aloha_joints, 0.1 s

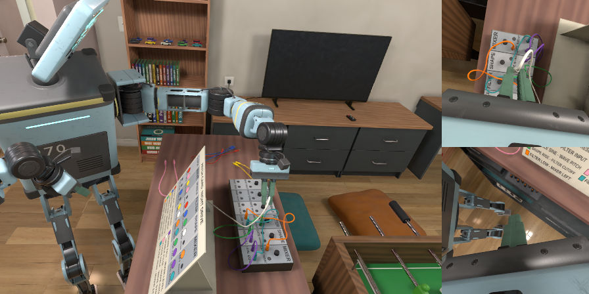R joints 99 31 -78 131 -86 69 -9, 288 9 185, -16 50 -85, 95 30 0, 0. L joints 109 64 -85 73 99 -71 -24, 596 475 190, 37 -23 -90, -52 -85 0, 9. Torso joints 469. Base. Camera 1005 -9 781, -68 48 -55, 54 84 7
[1.894, 1.125, -1.486, 1.279, 1.725, -1.241, -0.416, 0.08, 1.731, 0.540, -1.360, 2.282, -1.507, 1.212, -0.160, 0.00, 0.469, 0.000, 0.000, 0.000]

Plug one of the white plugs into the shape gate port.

[1.886, 1.107, -1.484, 1.256, 1.721, -1.231, -0.411, 0.00, 1.731, 0.540, -1.361, 2.283, -1.507, 1.211, -0.160, 0.00, 0.469, 0.000, 0.000, 0.000]
